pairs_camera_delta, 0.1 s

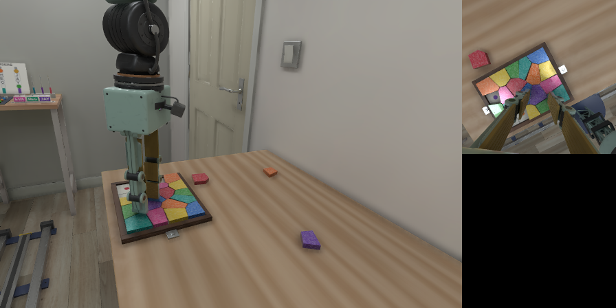R -192 93 565, -7 93 37, -13 36 -93, 51. Camera 356, 7 -93 -37

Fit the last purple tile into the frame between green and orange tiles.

position x=+6 y=-11 z=-6 rotation rx=+0.0 ry=+0.0 rz=+0.0
